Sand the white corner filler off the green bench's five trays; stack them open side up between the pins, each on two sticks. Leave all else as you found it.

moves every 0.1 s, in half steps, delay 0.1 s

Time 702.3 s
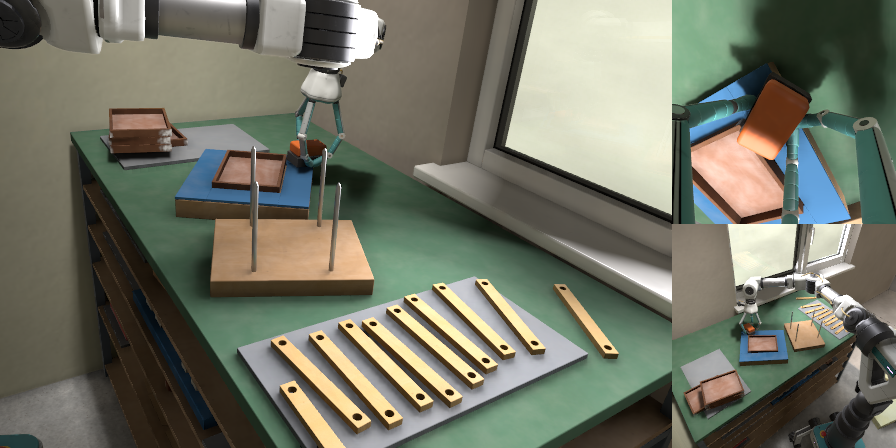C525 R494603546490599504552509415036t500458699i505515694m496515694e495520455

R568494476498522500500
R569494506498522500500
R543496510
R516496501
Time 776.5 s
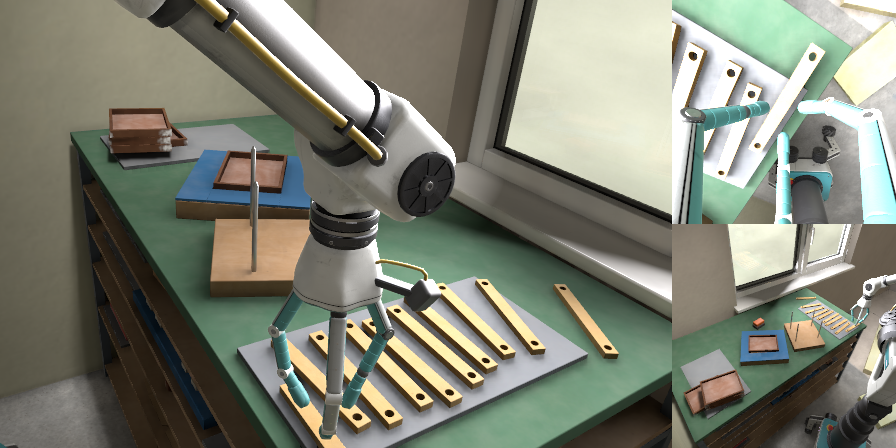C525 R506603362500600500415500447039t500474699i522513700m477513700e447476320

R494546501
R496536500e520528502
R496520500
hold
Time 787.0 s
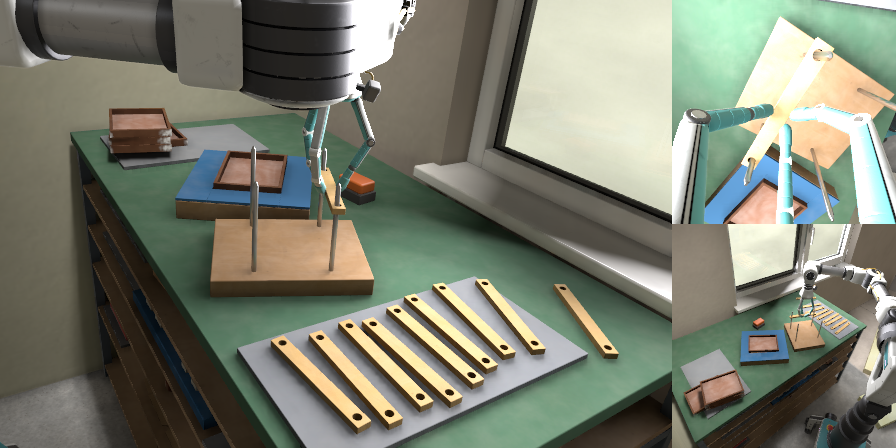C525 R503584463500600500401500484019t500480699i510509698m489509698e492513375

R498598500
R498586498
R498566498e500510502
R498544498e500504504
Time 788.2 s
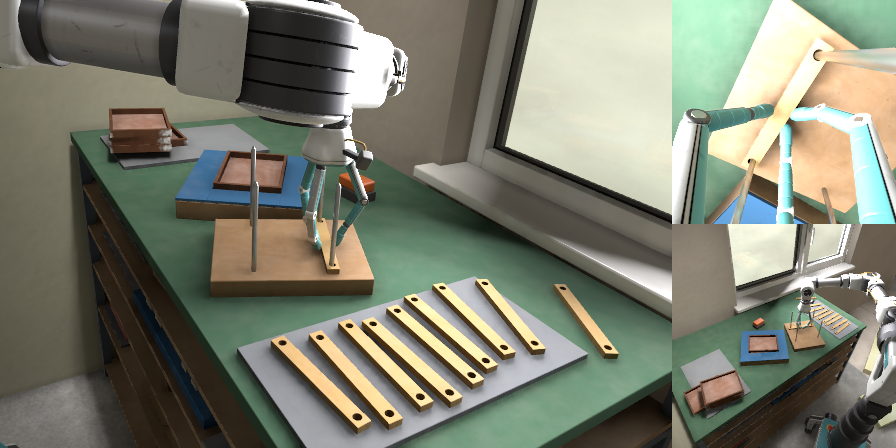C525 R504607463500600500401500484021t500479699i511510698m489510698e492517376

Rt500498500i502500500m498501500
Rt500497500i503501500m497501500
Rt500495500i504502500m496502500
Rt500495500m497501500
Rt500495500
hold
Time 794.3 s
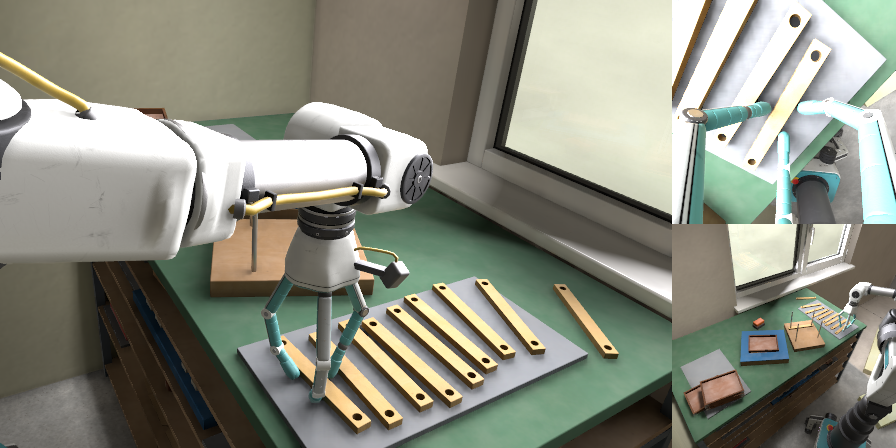C525 R503612384500600500420500439033t500478699i520512699m480512699e451521313

Rt500504498i495496498m504497498
Rt500506497i495495497m505495497
Rt500509498i494495498m507495498
Ri496495499m505495499
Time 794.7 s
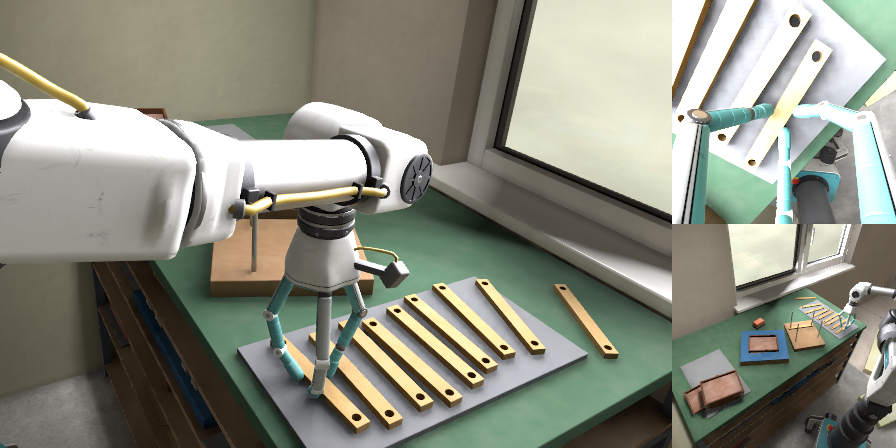C525 R503612384500600500420500439024t500480699i515510698m485510698e451521313

Rt500507498i495495498
hold
Ri496495498
hold
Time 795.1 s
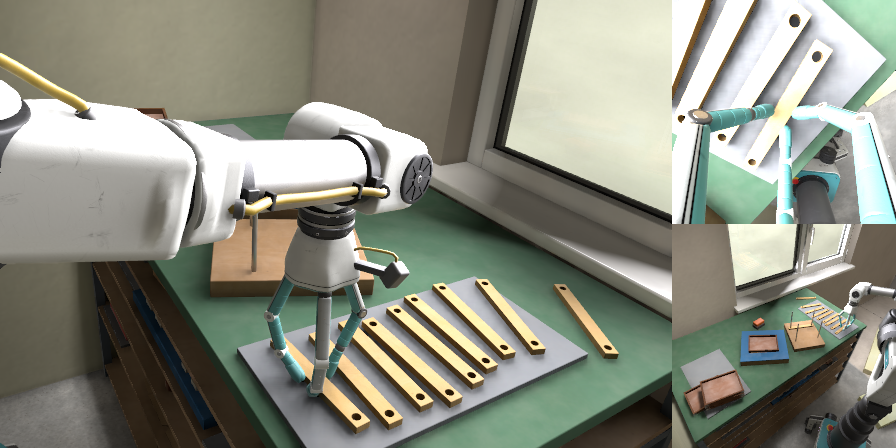C525 R503612384500600500420500439021t500481699i512510698m487510698e451521313

hold
R498478500
R496454504
R492424519500504500500e507498505
R485402539498510500500e517496511
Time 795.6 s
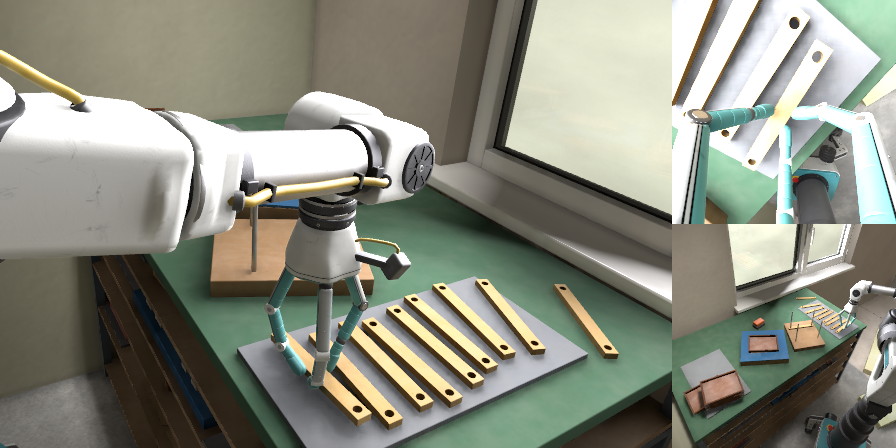C525 R503608384500600500420500439021t500481699i512510698m487510698e450520313

R479388562498514500500e534496523
R477382574498518500500e547492534
R473380581500520500500e554490541
R471380585500522500500e561486549
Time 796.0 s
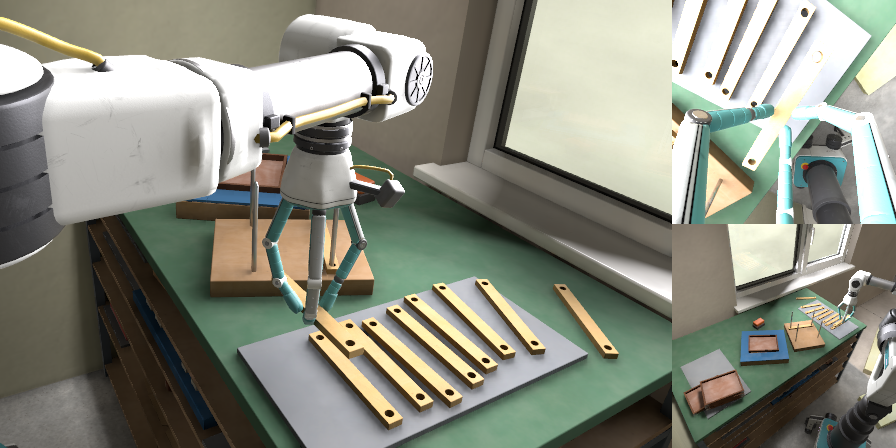C525 R500590394500600500416500446021t500481699i512510698m487510698e454520316

R470384589500522500500e567486558
R468390595500522500500e575486572
R465408608500522500500
R460428618500524500500
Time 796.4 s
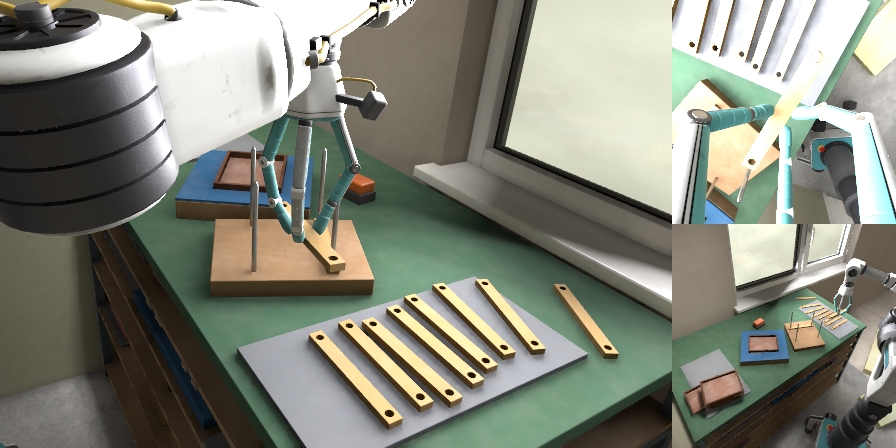C525 R496571409501600500410501457021t500481699i512510698m487510698e465518325

R457454630500524500500
R454476637500522502500
R454490639500522502500
R454496639500522500500
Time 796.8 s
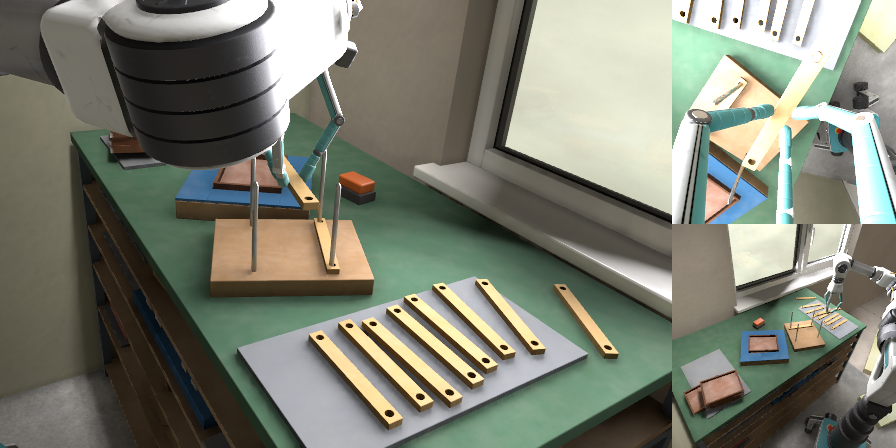C525 R489564430500600500405500469021t500481699i512510698m487510698e479514342

R456498632500522500500
R457498624502520500500
R465498602502516500500e531486594
R473498575502512500500e518488565
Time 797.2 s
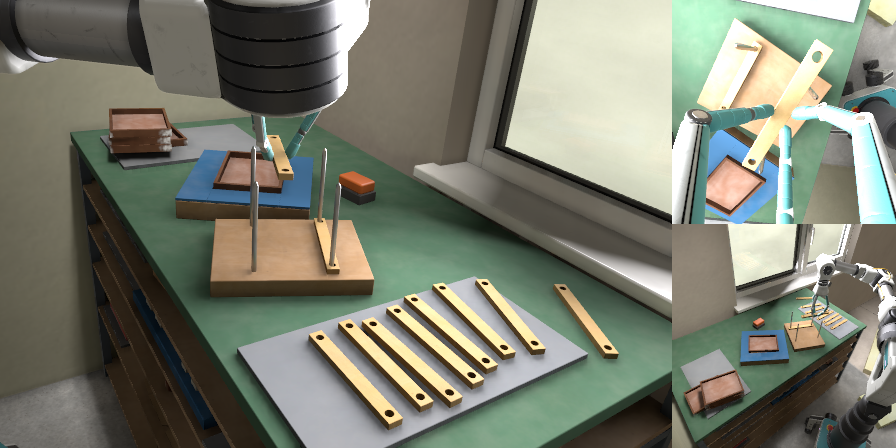C525 R483564452500600499402500481021t500481699i512510698m487510698e489511364

R484496542
hold
hold
hold
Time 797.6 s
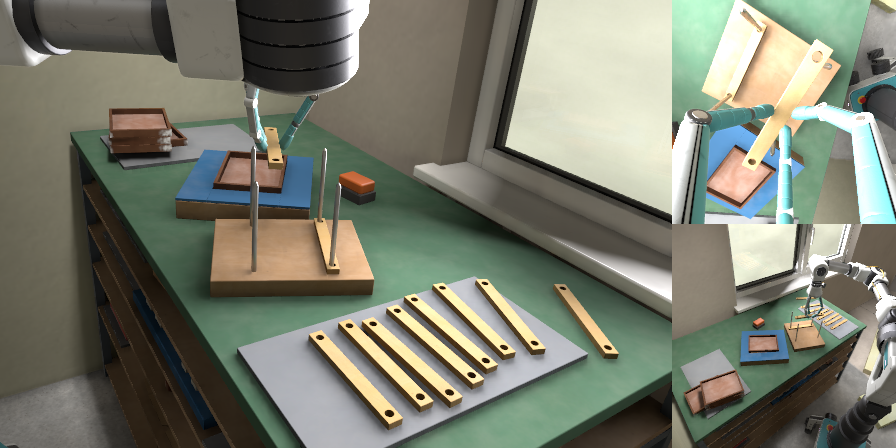C525 R480564459500600499401500485021t500481699i512510698m487510698e492509374

R482506498
R465514495
R457524494
R461530493
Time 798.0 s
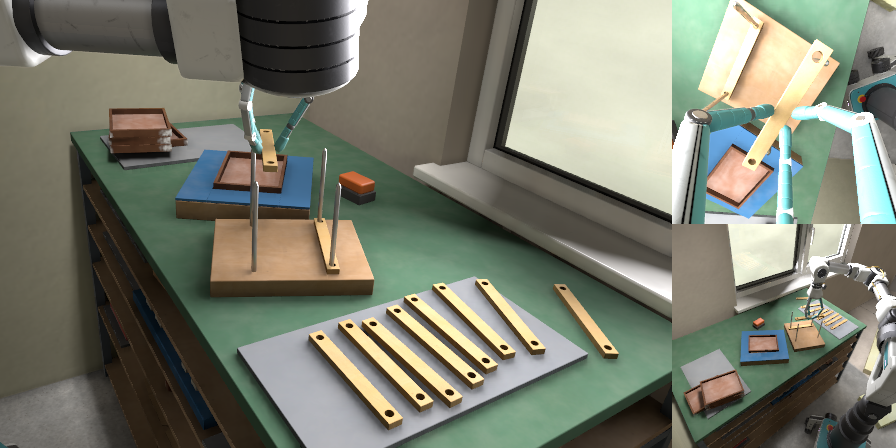C525 R478566459500600500401500485021t500481699i512510698m487510698e492509374

R474532496
R486530497
R492526499
R496524498
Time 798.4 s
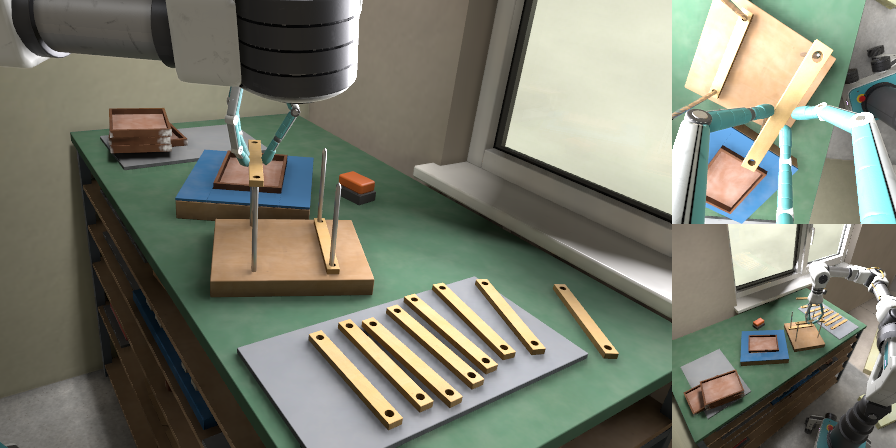C525 R474571459500600500401500485021t500481699i512509698m488509698e492510373

hold
hold
R496500500
hold
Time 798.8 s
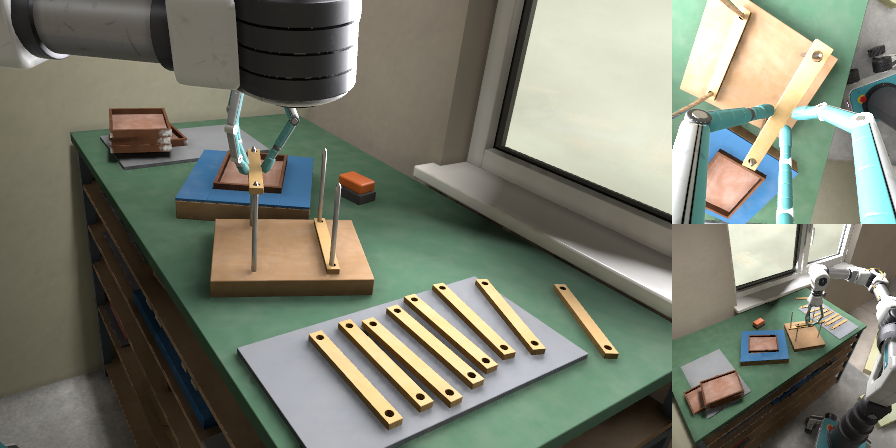C525 R474574458500600500401500485021t500481699i512509698m488510698e492511373

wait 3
R496498500
hold
hold
R496518500
R496540500
R498570500
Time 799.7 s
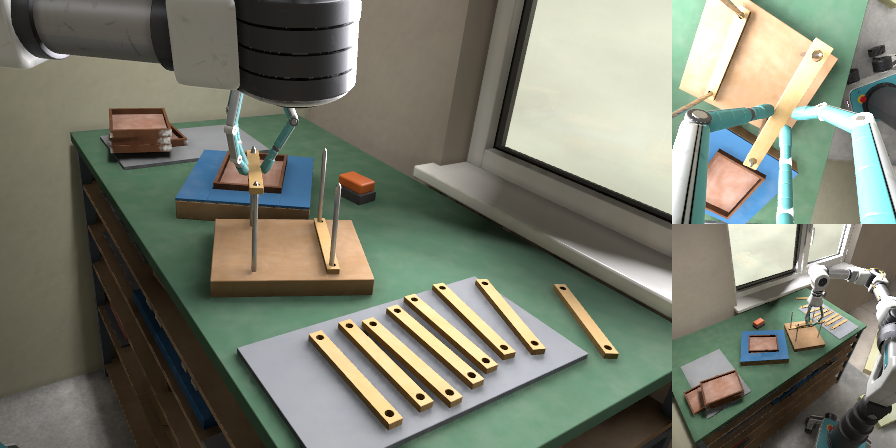C525 R474575459500600500401500485020t500481699i512509698m488510698e492511373

R498590500
R498604500
R498608500
R498600500
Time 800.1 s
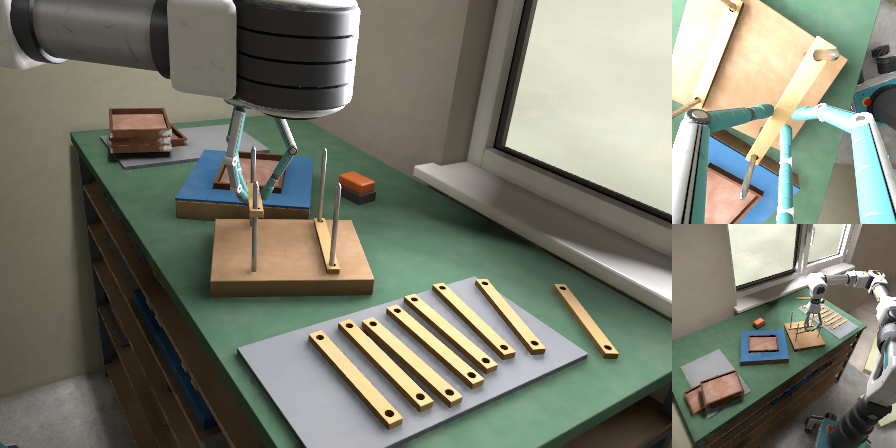C525 R474588459500600499401500485020t500481699i511509698m489509698e492514372

R496588500
R496566500
R496544500e500504500
R496524500i499496500m500494499
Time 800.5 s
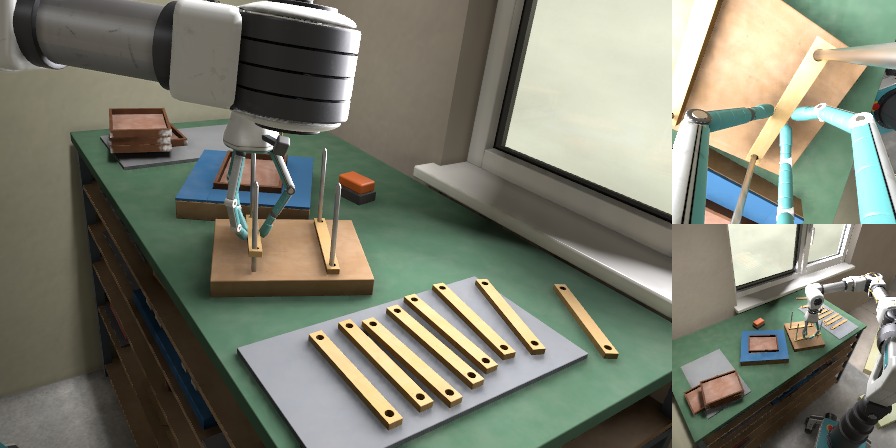C525 R474604459500600499401500485020t500481699i511509697m489509698e492518373

hold
hold
hold
Rt500506499m500496499
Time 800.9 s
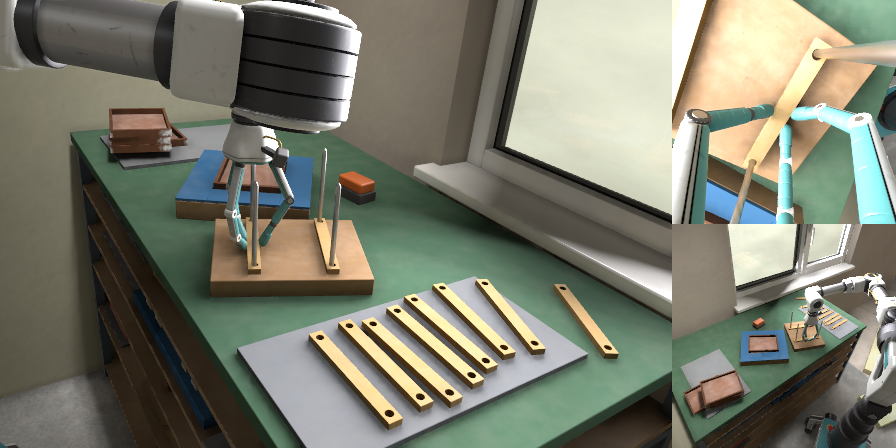C525 R473607459500600500401500485020t500481699i511509698m489509698e492518374

Rt500502500i500499500m500499500
Rt500499500i501500500m499500500
Rt500499500i501501500m499501500
Rt500498500i502501500m498501500
Rt500497500i503501500m497501500
Rt500494500i507502500m493502500
Rt500493501i507502501m493502501
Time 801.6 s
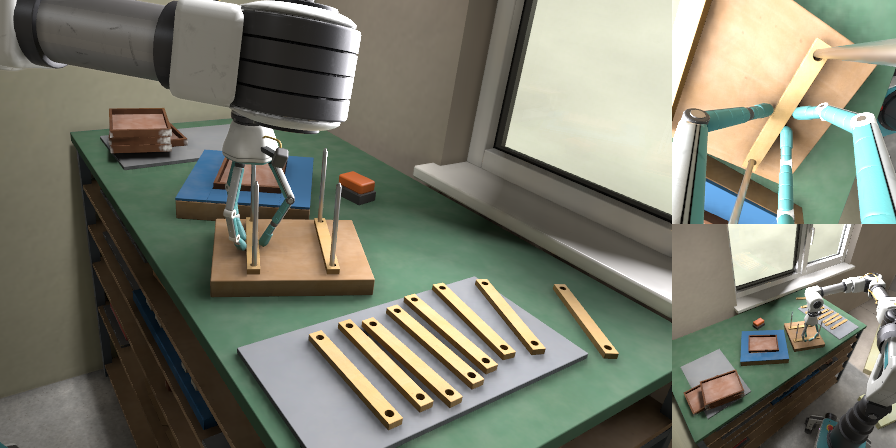C525 R473607459500600500401500485025t500478699i514511698m486511698e492518374

Rt500493501i506501501m494501501
Rt500494501i504501501
Ri504501501
Ri504501501m498500501
Rt500499500i502500500m499500500
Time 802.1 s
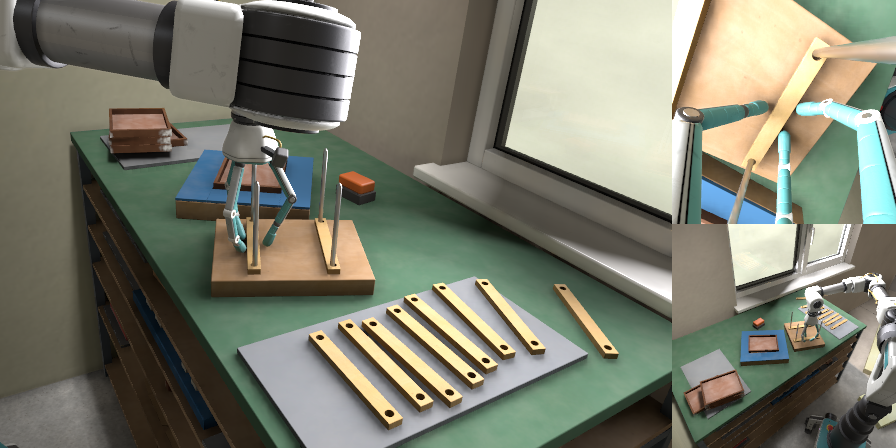C525 R473607459500600500401500485038t500471699i520512699m480512699e492518374

Rt500505499i495497499m505497499
Rt500508498i492495498m508495498
hold
Rt500499501i505503501m494503501
Rt500497502i509505502m491505502
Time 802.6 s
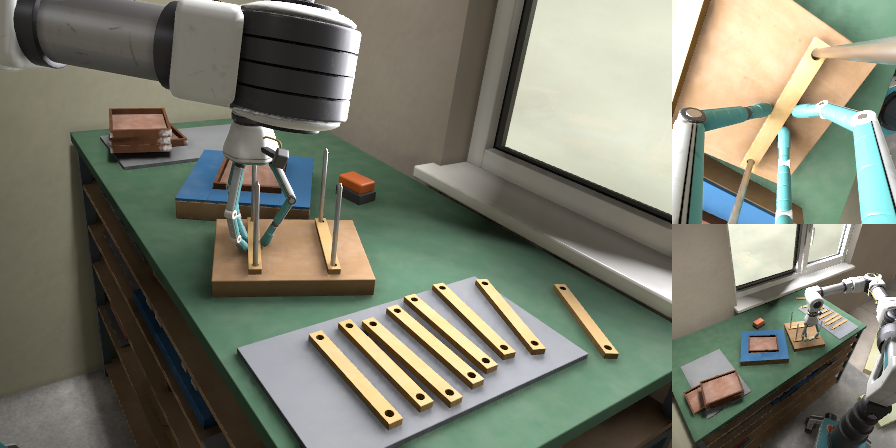C525 R474607459500600500401500485024t500477698i514508698m486508697e492518374

R498488500t500492502i512507502m488506502
R498470500t500485501i515509501m486508501
R498442500t500482500i515509500m485509500
R496408498t500484500i513508500m486508500
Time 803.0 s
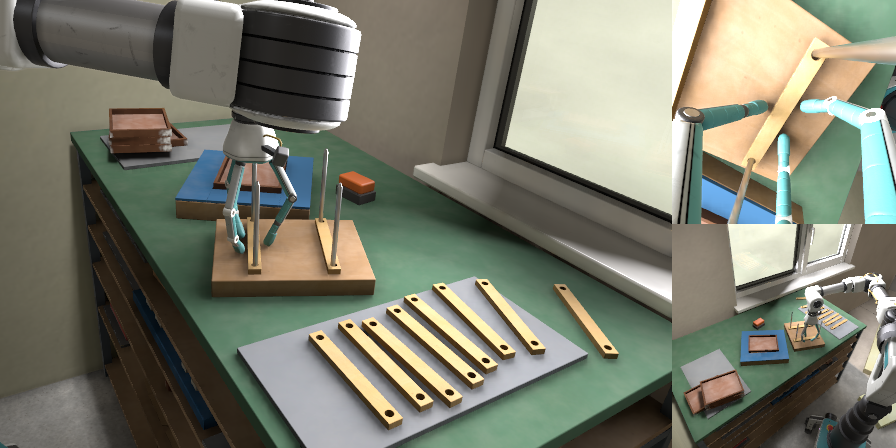C525 R474606459500600500401500485050t500468700i527516700m473515700e492517373

R496384498t500486500i512507500m487507500
R498368498t500486500i513507500m487507500
R498362500t500485500i514508500m486508500
R496358504500498500500t500484500i515508500m485509500
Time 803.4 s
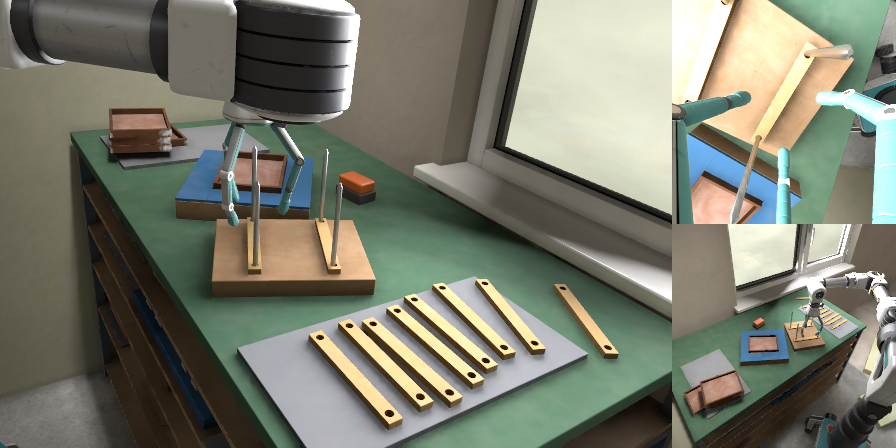C525 R474589459500600500401500485091t500447700i544526700m455526700e491514372

R494372521500490500500t500484500i515508500m485509500e506468528
R490400549500476500500t500484500i515508500m485509500
R487436574498464500500t500484500i515509500m486508500
R486466592498456500500t500483500i515509500m486508500
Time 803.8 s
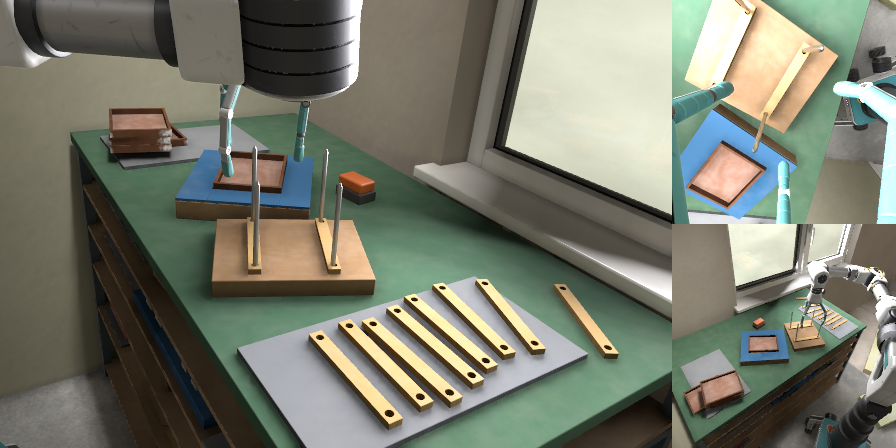C525 R473568462500600501402500480136t500426700i564537700m436537700e492510376

R487486598500452498500t500485500i513507500m488507500
R487494598500452498500
R485498598500452498500m497502500
R485498598500452500500
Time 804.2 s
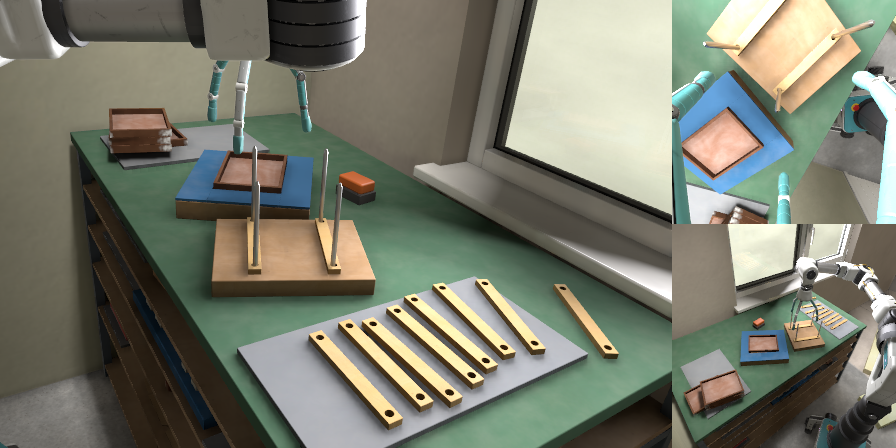C525 R472564477500600500410500456175t500406700i582547700m419547700e494507393

R485498600502450500500
R487498598502450500500
R487500598502452500500
R487506596502452500500
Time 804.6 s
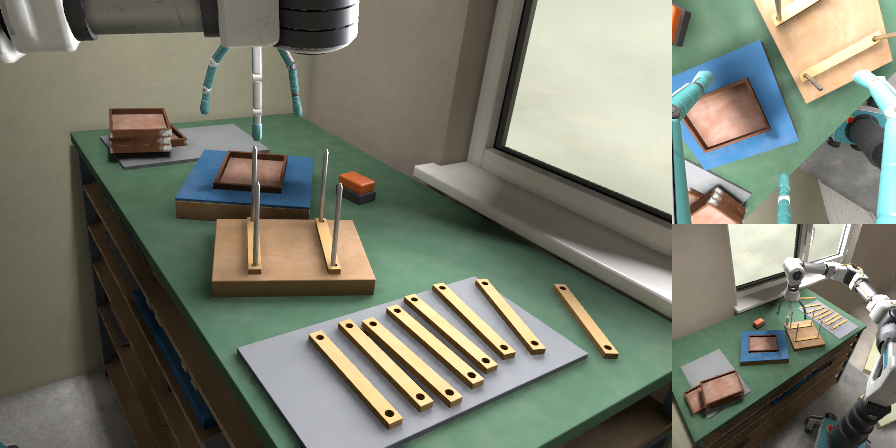C525 R470564493500600499426500432175t500405700i582547700m418547700e492506410

R486516592502452500500
R486526588502452500500
R487538581502452498500
R489548577502452498500e476512564
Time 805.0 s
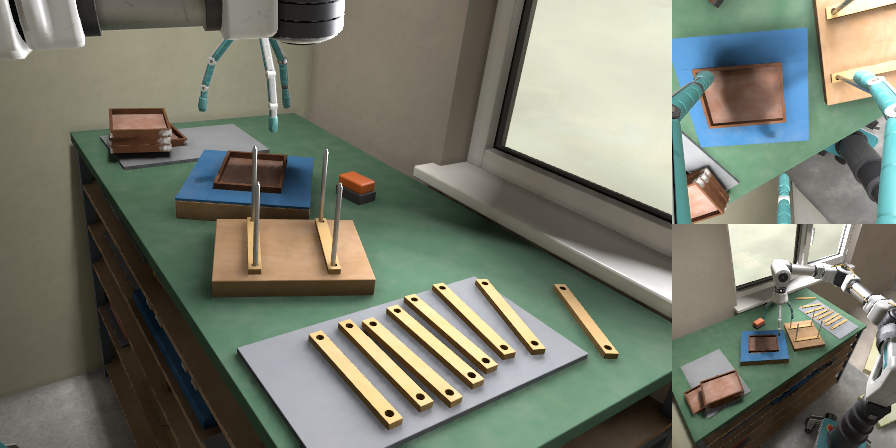C525 R468567509500600500448499415175t500405700i582547700m418547700e489507424

R491558573502452498500
R490564571502452500500
R490566567502452500500
R490562565502454500500
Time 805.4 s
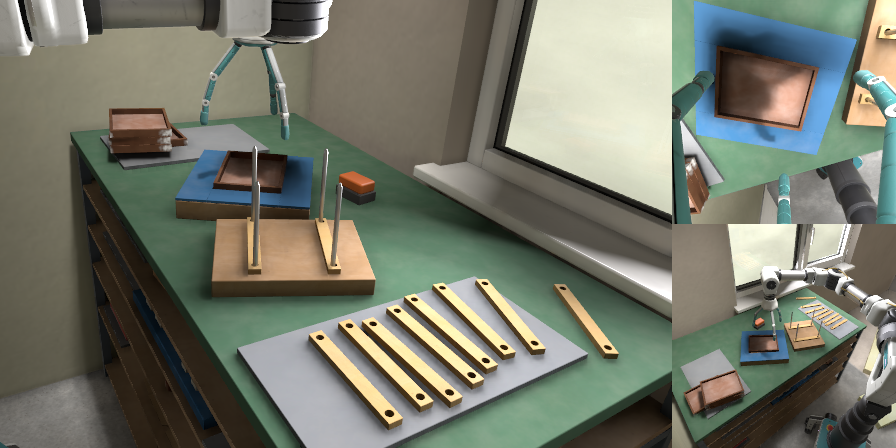C525 R467576522500600500473500404175t500405700i582547700m418547700e484509435

R491554555502460498500
R492540543502470498500
R494526527500480500500
hold
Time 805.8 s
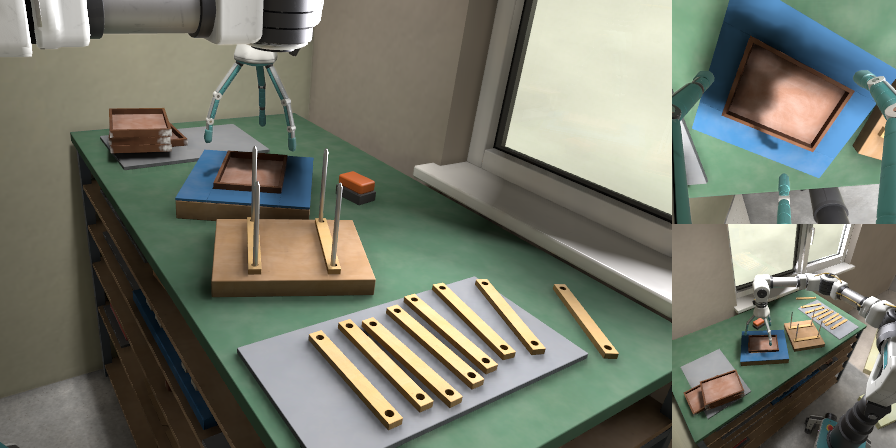C525 R466586532500600500496500400175t500405700i582547700m418547700e480513444

R496502504
hold
hold
R498516498504500498500
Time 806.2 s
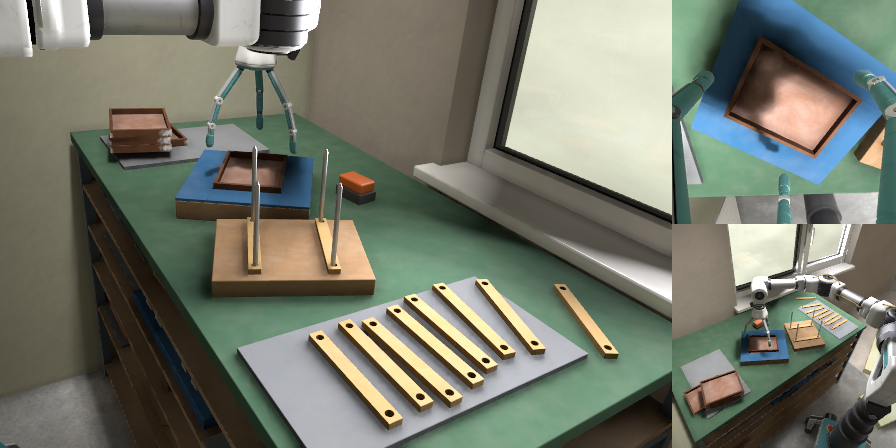C525 R465587534500600500501500400175t500405700i582547700m418547700e479514445

R498538498506500499500
R498560496506500499500
R498570496506500499500
R498564498
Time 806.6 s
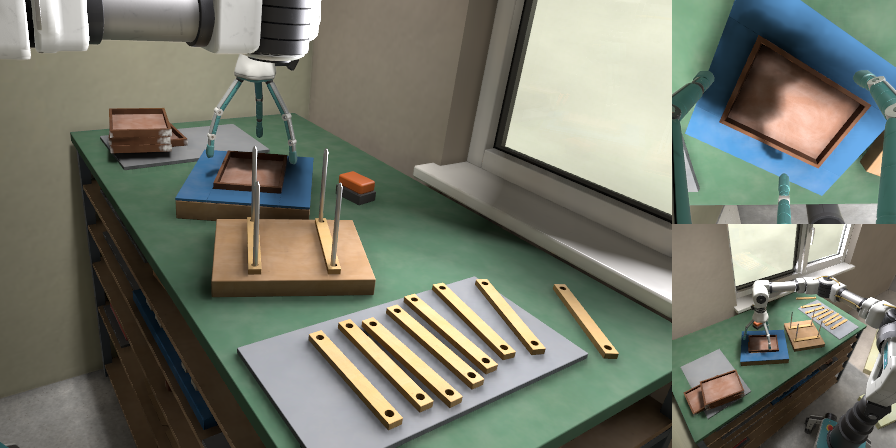C525 R465594533500600502501502400175t500405700i582547700m418547700e480517444

R496550498
R496528500
hold
hold
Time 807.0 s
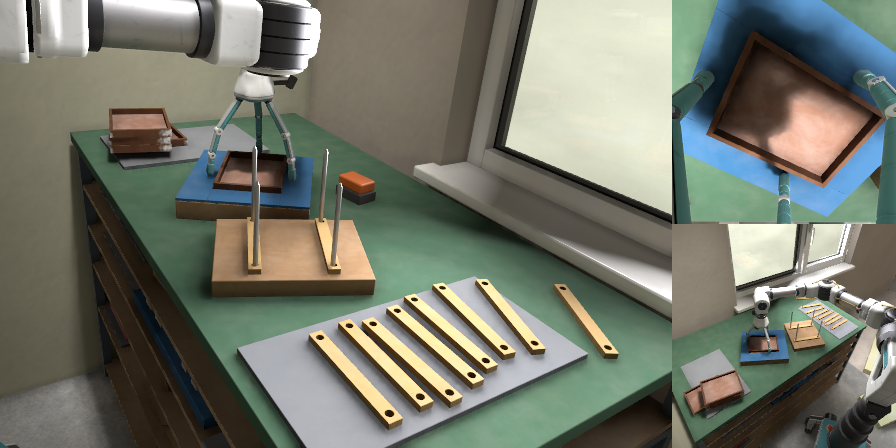C525 R465602534500600504501504400175t500405700i582547700m418547700e480521443

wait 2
Rt500504500i496498500m504497500
Rt500510500i491495500m509495500
Rt500510499i491495499m510494499
Rt500510499i491495499m509495499
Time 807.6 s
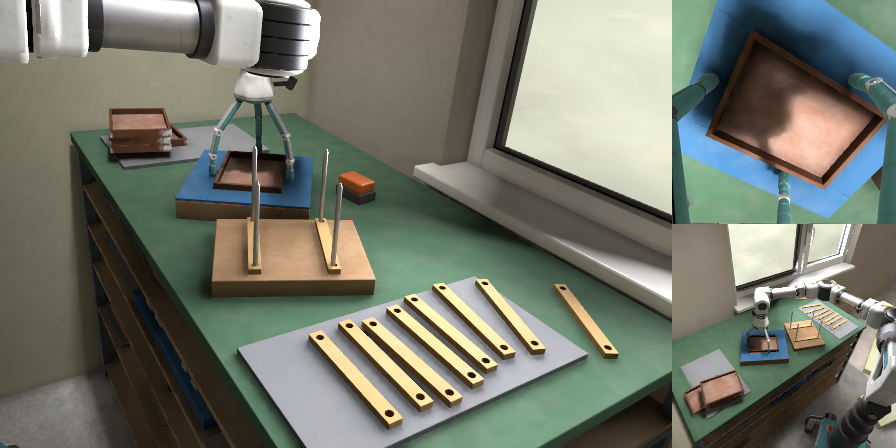C525 R465603534500600504501504400160t500413700i575543700m426543700e480522443

Rt500511500i491495500m510494500
Rt500512500i499500500m500501500
Rt500501500i497500501m504499501
Rt500504501i488495502m513494502
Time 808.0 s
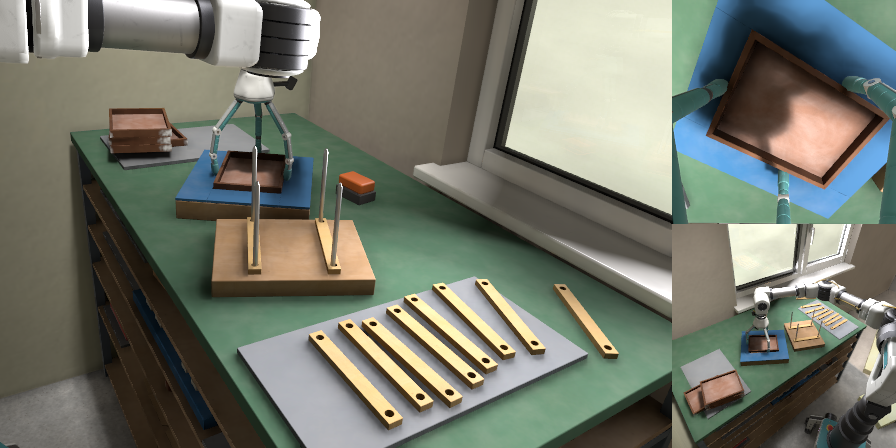C525 R465603534500600504501504400148t500423699i571540699m428541699e480522443

Rt500509502i480489503m521488503
Rt500515502i476487503m524487503
Ri477489503m524489503
hold
Ri477491502m524491502
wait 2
R498478498
R499456494500502500500
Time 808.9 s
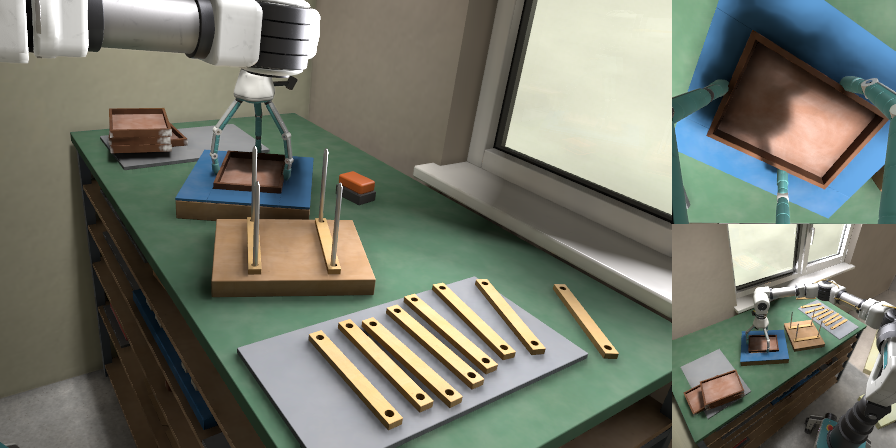C525 R465602534500600504501504400144t500424700i570538700m430538699e480522443

R503428484500512500500i476492502m524492502
R507408471500526500500
R513396461498538500500t500510501i477493502
R516394452498546500500m525492502
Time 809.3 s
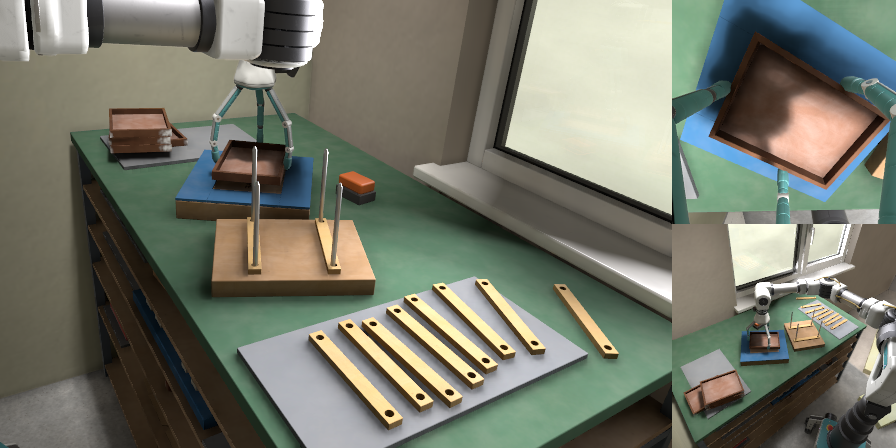C525 R466594532501600504495504400142t500427700i570538700m430539699e481518441

R517394448498548500500
R517394448498550500500
R517400444498550502500t500509501i476493502m525492502
R521412440498550502500
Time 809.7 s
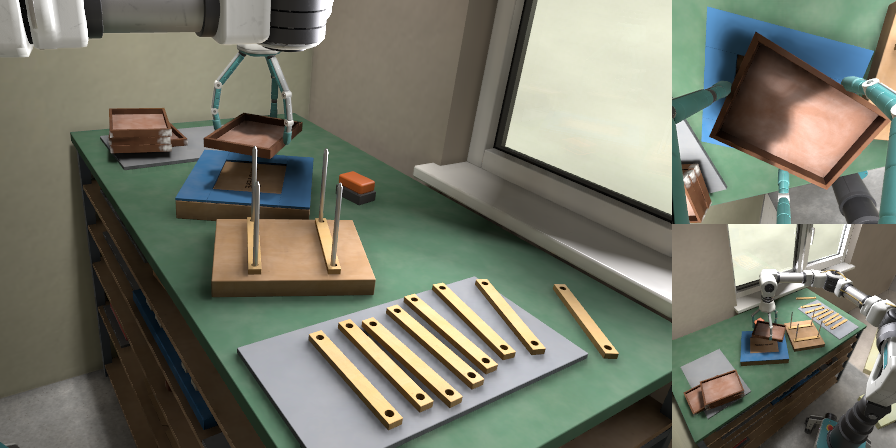C525 R469577524501600503469503405142t500427700i570539699m431539699e485510434

R526432427498550502500i475494503
R531450417498550500500
R536470404498550500500
R537484398498548500500t500507501m525493503e525494403
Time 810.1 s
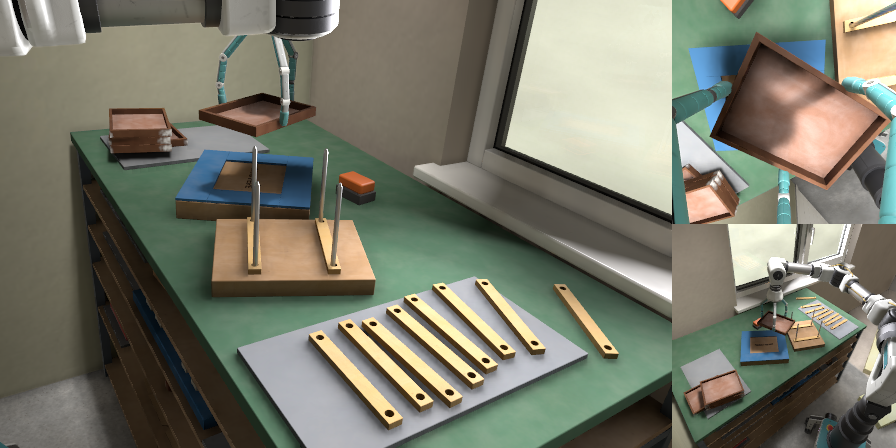C525 R474565513501600502443503418142t500428700i570540699m431540699e489506424

R538494392498548502500
R540498390498548502500
R540498390498550502500
R540498392498550502500i474494502m526492502
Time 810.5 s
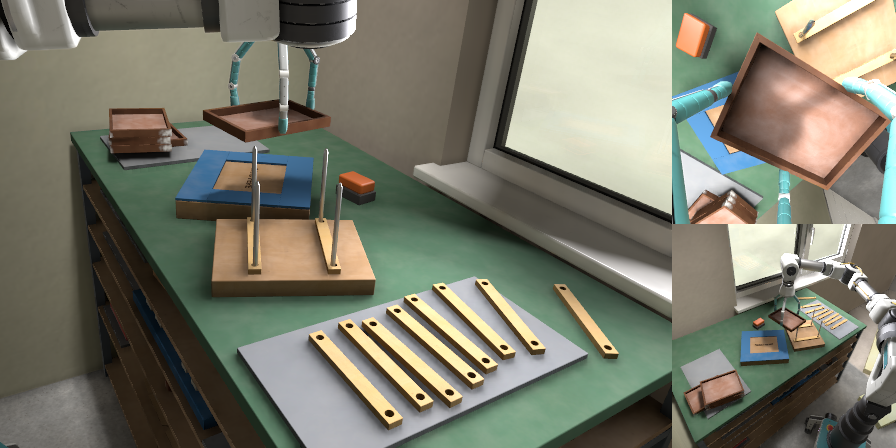C525 R481563496501600502423502437142t500428700i570540699m431541699e493505407

R540496392498550500500t500506500
R540496392498550500500
R539496396498548500500t500505501m526493503
R534496405498544502500
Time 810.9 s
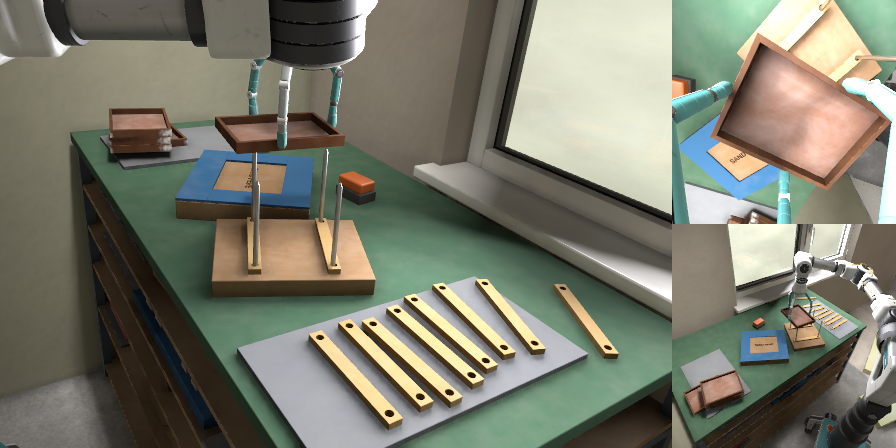C525 R488563478501600501408501461142t500428700i570541699m430541699e494507390

R527498421498536502500
R519498442498526502500m527493502
R509498467t500504500
R503496486
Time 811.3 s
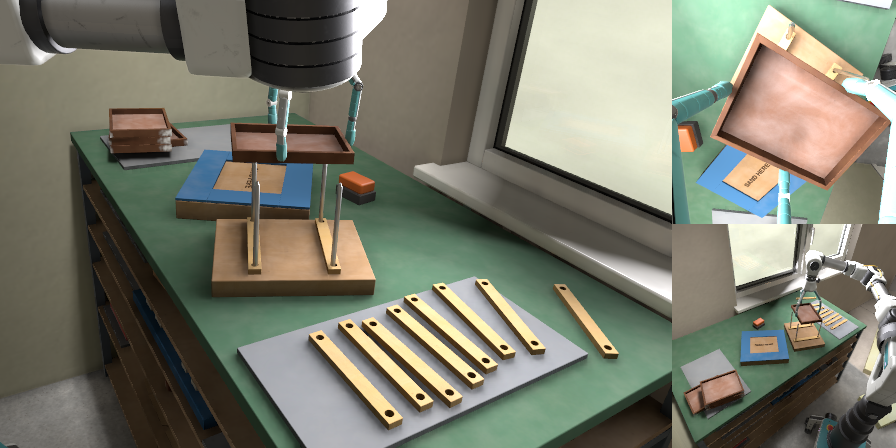C525 R493563464500600501402500483143t500428701i569541699m430541699e492509376

hold
R498496498
hold
hold
hold
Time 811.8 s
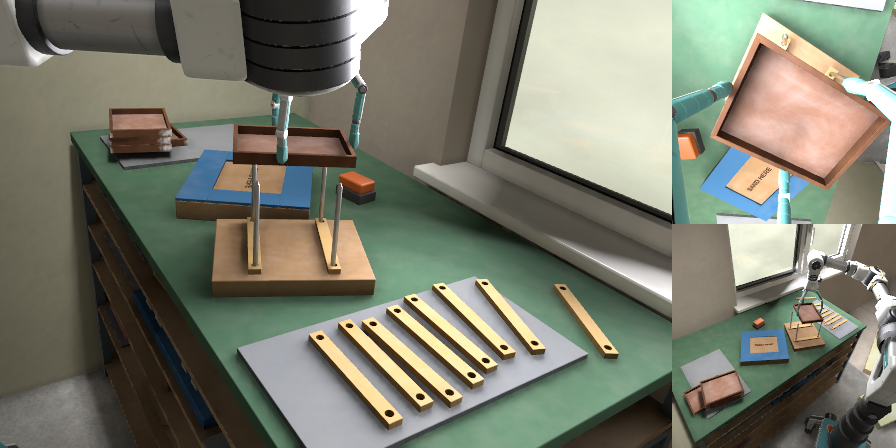C525 R494563462500600500401500485143t500428700i570541699m430541699e492509375

R500512500500500498500
R502526500
R502540500
R502548500
